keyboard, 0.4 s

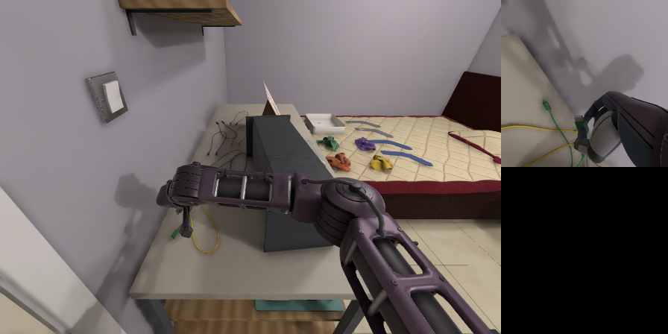R -183 380 394, 11 83 54, -98 0 21, 0, tips 14 29 90, 16 46 92, 5 38 52, -8 35 47, -18 35 43. Base. Head 4 33. Camera 1299, 0 54 84, 100 0 0

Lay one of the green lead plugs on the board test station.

> r34 x1
